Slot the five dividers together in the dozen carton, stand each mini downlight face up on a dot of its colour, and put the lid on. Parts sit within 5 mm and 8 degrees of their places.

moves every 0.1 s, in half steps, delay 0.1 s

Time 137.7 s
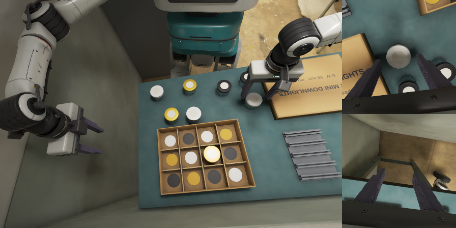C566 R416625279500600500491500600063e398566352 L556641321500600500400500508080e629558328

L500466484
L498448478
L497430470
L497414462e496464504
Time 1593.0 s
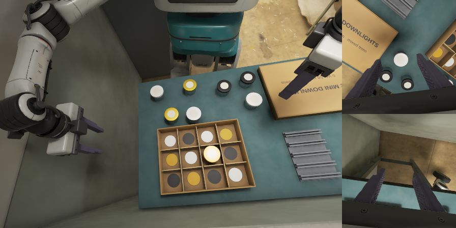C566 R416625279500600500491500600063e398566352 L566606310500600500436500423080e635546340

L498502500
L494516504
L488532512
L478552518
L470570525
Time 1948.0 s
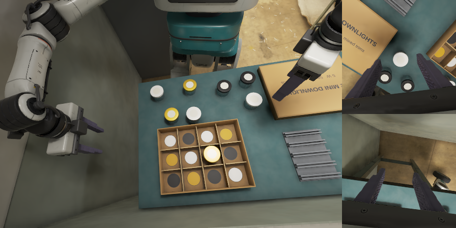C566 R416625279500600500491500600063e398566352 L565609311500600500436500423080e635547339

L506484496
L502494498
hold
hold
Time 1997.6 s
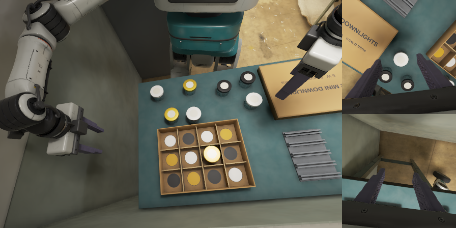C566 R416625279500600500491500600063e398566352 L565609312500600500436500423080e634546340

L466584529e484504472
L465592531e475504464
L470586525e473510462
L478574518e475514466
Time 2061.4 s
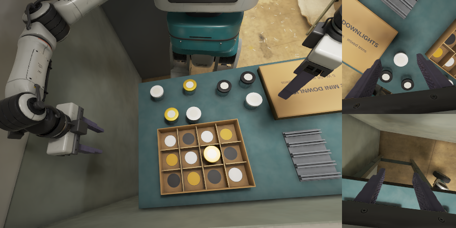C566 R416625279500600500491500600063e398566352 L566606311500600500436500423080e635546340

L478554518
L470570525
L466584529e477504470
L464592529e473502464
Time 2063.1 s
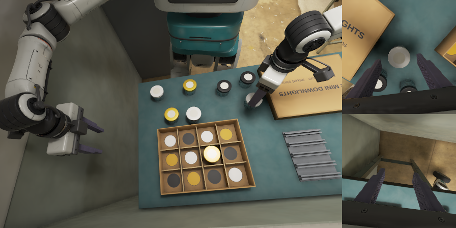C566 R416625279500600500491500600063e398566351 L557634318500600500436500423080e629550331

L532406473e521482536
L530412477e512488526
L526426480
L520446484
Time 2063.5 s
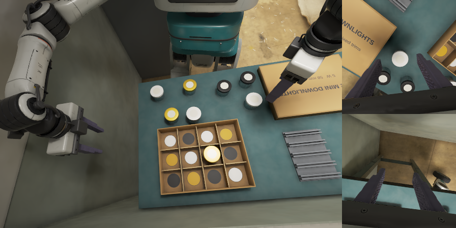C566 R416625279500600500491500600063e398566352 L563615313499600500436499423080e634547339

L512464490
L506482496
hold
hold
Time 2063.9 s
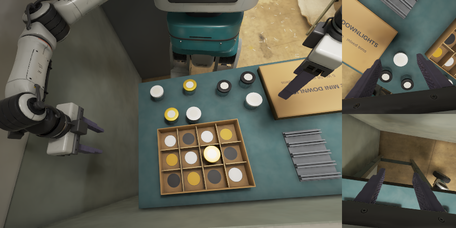C566 R416625279500600500491500600063e398566352 L566606310500600500436500423080e635546341

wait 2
L494514504
L486532510
L478554518
L470570525
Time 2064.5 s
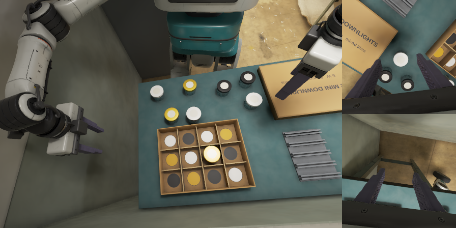C566 R416625279500600500491500600063e398566352 L565609311500600500436500423080e635546340

L466584529e480500472
L464592529
L470586525
L480574518
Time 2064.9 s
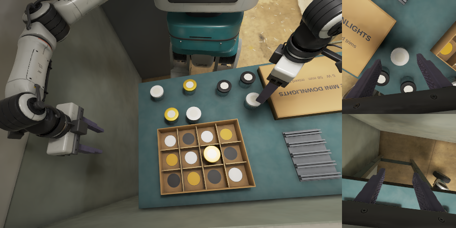C566 R416625279500600500491500600063e398566351 L558627317501600500436500423080e630547333

L488556510
L494538504
L498520500
hold
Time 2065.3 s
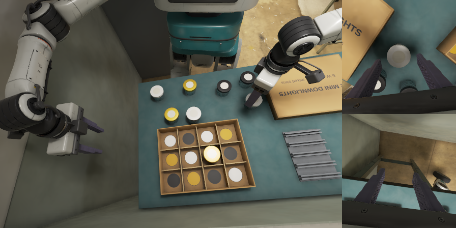C566 R416625279500600500491500600063e398566351 L555640320500600500436500423080e626550327

hold
L500498500
hold
hold
L506484496
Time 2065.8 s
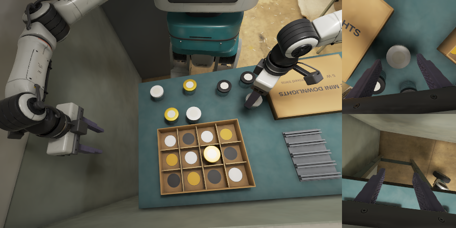C566 R416625279500600500491500600063e398566352 L555641320500600500436500423080e626551327

L512468492
L518448486
L524430480
L528414476
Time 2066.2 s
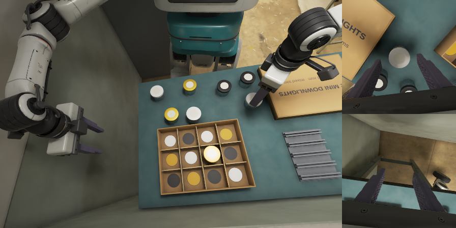C566 R416625279500600500491500600063e398566352 L558632317500600500436499423080e629550331

L532406473
L530412475
L524424480
L518444484
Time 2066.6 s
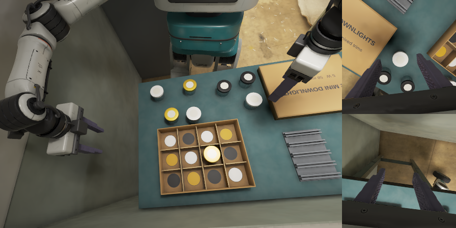C566 R416625279500600500491500600063e398566352 L564612312499600500436499423080e635548339

L512464490e498486506
L508484496
L502494498
hold
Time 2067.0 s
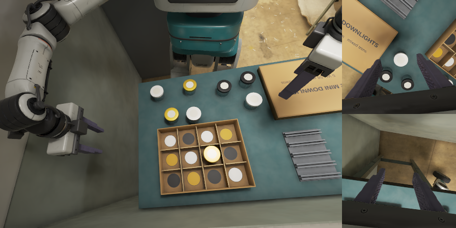C566 R416625279500600500491500600063e398566352 L566606310500600500436500423080e635546340

hold
L494516506
L486534512
L478554516
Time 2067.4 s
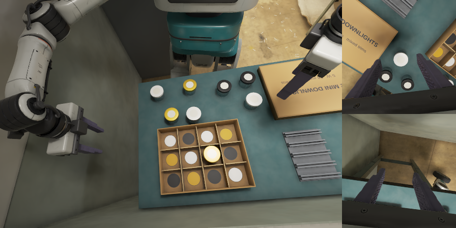C566 R416625279500600500491500600063e398566351 L565608311500600500436500423080e635546340

L470572523
L466586529
L467592531e473506464
L470586525e473504464
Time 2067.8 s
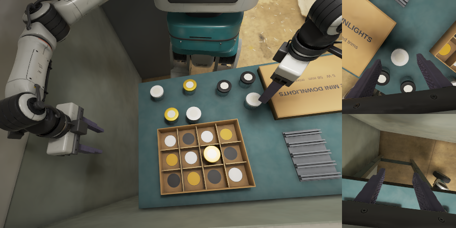C566 R416625279500600500491500600063e398566351 L559625316500600500436500423080e632548335

L478572518
L488556510
L494540504
L498520500
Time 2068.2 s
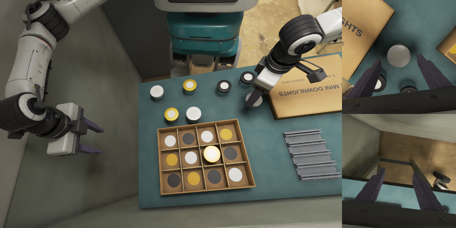C566 R416625279500600500491500600063e398566351 L555639320500600500436500423080e627550328

L500504500500498500500
hold
hold
L506486496
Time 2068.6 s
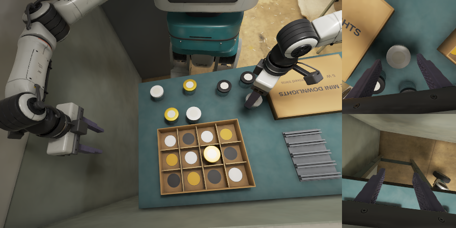C566 R416625279500600500491500600063e398566352 L555641320500600500437500423080e626551327

L512468492
L518446486
L522428480
L528414476e525484538
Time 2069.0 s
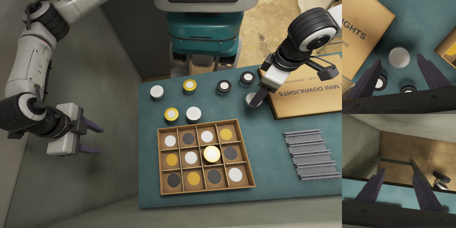C566 R416625279500600500491500600063e398566352 L558632317500600500437500423080e629550331

L532406473e521482536
L530412475e514486528
L526426480e508488518
L520446486
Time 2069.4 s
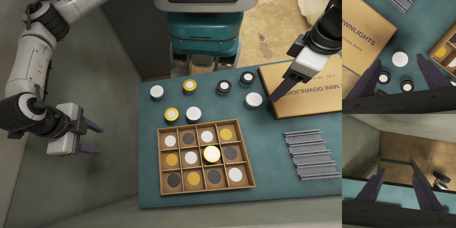C566 R416625279500600500491500600063e398566352 L564613312500600500437500423080e634547339

L512464490
L506482494
hold
hold
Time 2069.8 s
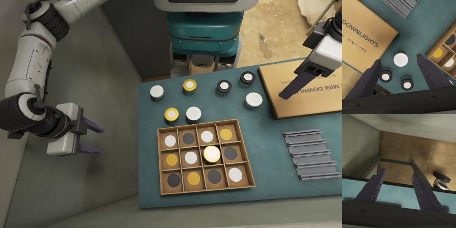C566 R416625279500600500491500600063e398566352 L566606310500600500437500423080e635546340

hold
L494516506
L486534512
L478554518
L470570525
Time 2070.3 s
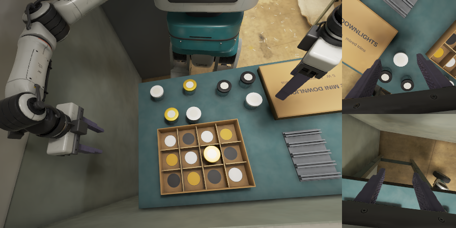C566 R416625279500600500491500600063e398566352 L565609311500600500437500423080e634547339

L464584529e484504472
L464592529e475504464
L470586525500502502500e477510466
L480574518
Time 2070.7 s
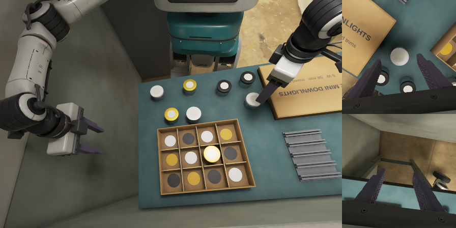C566 R416625279500600500491500600063e398566352 L558627317501600500437500423080e630548333

L488556510
L494538504
L498518500
L500506500
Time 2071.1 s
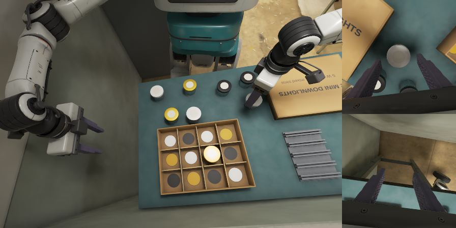C566 R416625279500600500491500600063e398566351 L555640320500600500436500423080e626551327

hold
hold
L504484496
L510466490
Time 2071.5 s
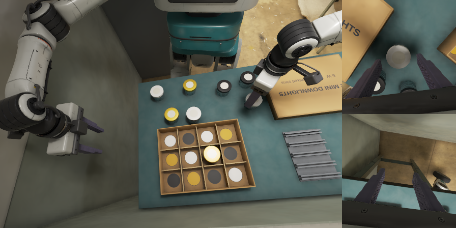C566 R416625279500600500491500600063e398566352 L555641320500600500436500423080e626551327

L518446486
L524430482
L530414475e523482538
L532406473
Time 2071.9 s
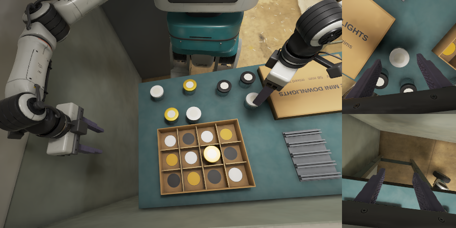C566 R416625279500600500491500600063e398566352 L559627316499600500436500423080e631550333

L530412475
L526426480
L520446484
L512464490
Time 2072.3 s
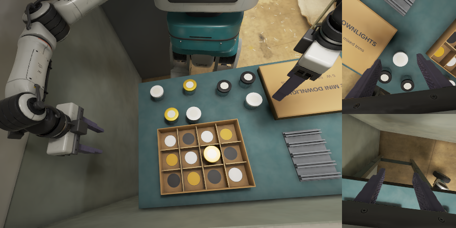C566 R416625279500600500491500600063e398566352 L565609311499600500436499423080e635547340

L506482494
hold
L500500500
hold
L498504502
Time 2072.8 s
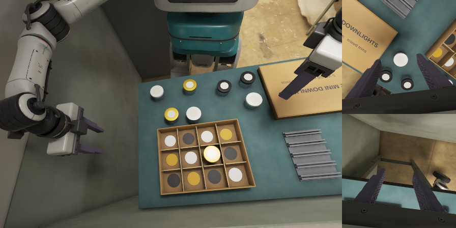C566 R416625279500600500491500600063e398566352 L566606310500600500436500423080e635547340

L494516506
L488532510
L478552516e488498486
L470570525e484498480
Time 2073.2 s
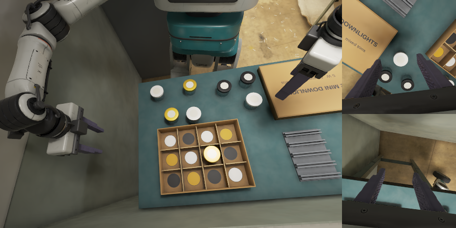C566 R416625279500600500491500600063e398566352 L565609311500600500436500423080e635547339

L466584529500500500500
L465592531
L470586525
L480572518
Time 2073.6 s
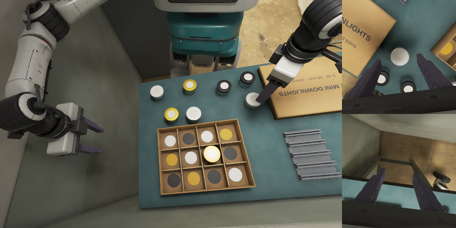C566 R416625279500600500491500600063e398566352 L558627317501600500436501423080e630548333

L488556510e484510478
L494540506
L498520500
hold
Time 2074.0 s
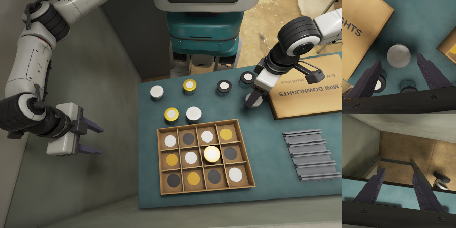C566 R416625279500600500491500600063e398566351 L555640320500600500436500423080e626550327

hold
L500498500
hold
hold
L504484496
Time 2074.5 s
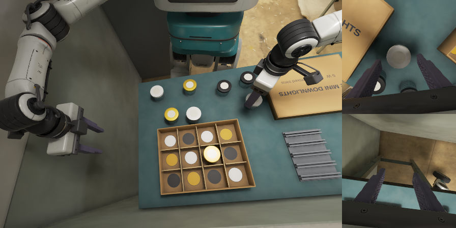C566 R416625279500600500491500600063e398566352 L555641320500600500436500423080e626551327

L510468492
L518448486
L524430480
L530414475
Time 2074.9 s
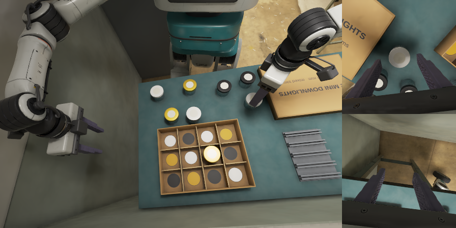C566 R416625279500600500491500600063e398566352 L558632318500600500436500423080e629550331

L532406473e521484536
L530412475e512482528
L524424480
L518444484
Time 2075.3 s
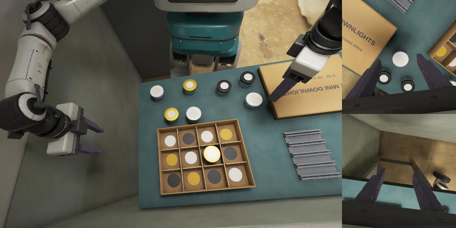C566 R416625279500600500491500600063e398566352 L564613312499600500436500423080e634547339

L514464490
L508482496
hold
hold
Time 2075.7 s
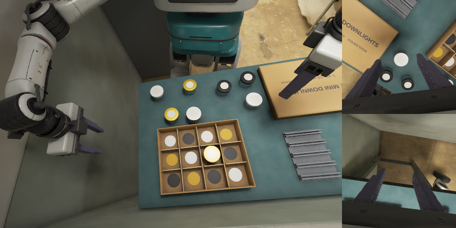C566 R416625279500600500491500600063e398566352 L567606310500600500436500423080e635546341

hold
hold
L492516504
L484534510
L478554518
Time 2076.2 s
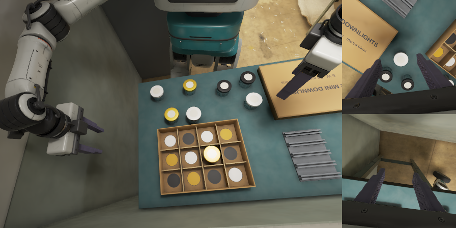C566 R416625279500600500491500600063e398566352 L565608311500600500436500423080e635546340

L472570524e486502480
L466584529e477504470
L464592529e471506462
L470586525
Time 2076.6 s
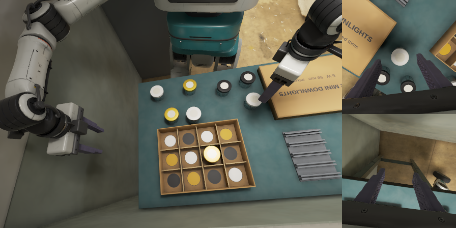C566 R416625279500600500491500600063e398566351 L559624317501600500436501423080e632547335

L478574518
L488556510
L494538504
L498520502
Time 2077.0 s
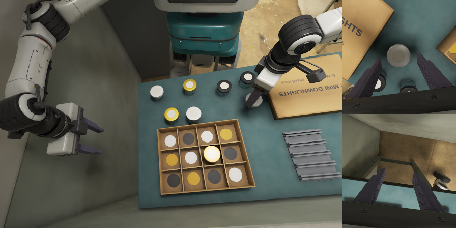C566 R416625279500600500491500600063e398566351 L555639320500600500436500423080e626550328

L500506500
hold
hold
L506484496
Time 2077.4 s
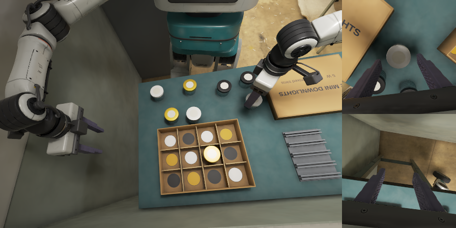C566 R416625279500600500491500600063e398566351 L555641320500600500436500423080e626551327

L510466490
L518446484
L524430480e525484536
L528414476e525482538
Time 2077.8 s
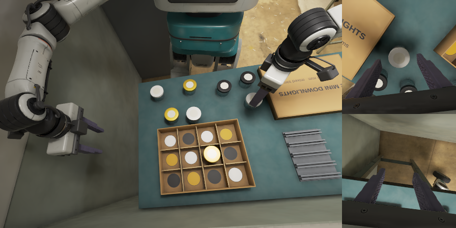C566 R416625279500600500491500600063e398566352 L558632317500600500436500423080e629550331

L532406473e519486534
L530412475e514488528
L526426480
L518446486
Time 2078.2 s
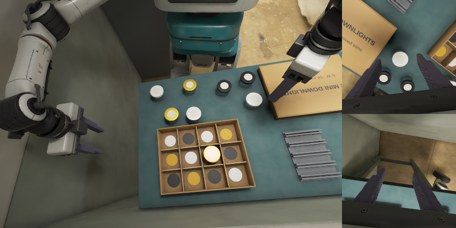C566 R416625279500600500491500600063e398566352 L564613312499600500436500423080e634547339

L512464490
L506482494
hold
hold
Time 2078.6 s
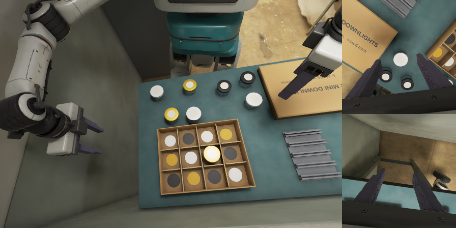C566 R416625279500600500491500600063e398566352 L566606310500600500436500423080e635546340

hold
hold
L494514506
L488532512
L478554518
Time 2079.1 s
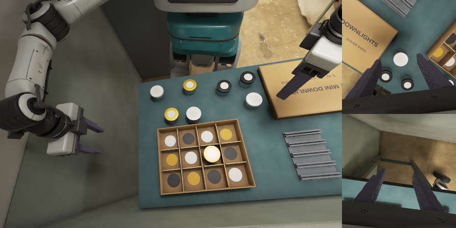C566 R416625279500600500491500600063e398566351 L565608311500600500436500423080e635546340

L470570523e486500478
L466584527e477500470
L466592529
L472586524
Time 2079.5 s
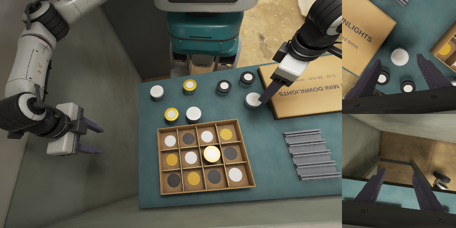C566 R416625279500600500491500600063e398566351 L559624316501600500436501423080e631546335

L478572518
L486556510
L494540506
L500520502
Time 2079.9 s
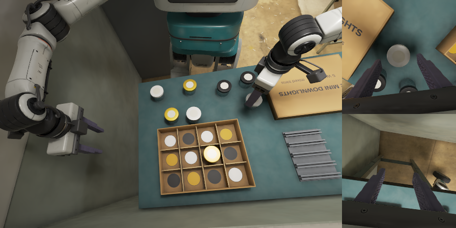C566 R416625279500600500491500600063e398566351 L555639320500600500436500423080e626550328

hold
hold
hold
hold
L504486496
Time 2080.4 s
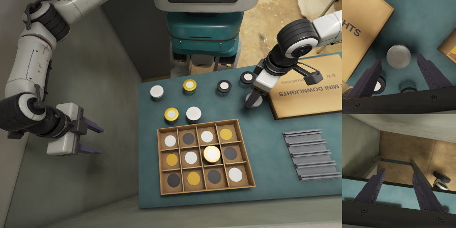C566 R416625279500600500491500600063e398566352 L555641320500600500436500423080e626551327

L510468490
L518446484
L524430480
L528414476
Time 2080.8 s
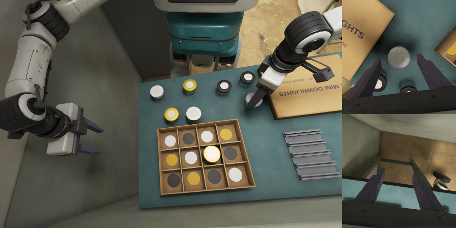C566 R416625279500600500491500600063e398566352 L557634318500600500436500423080e629550331

L532406473
L530412477
L526424480
L518444484e502482512
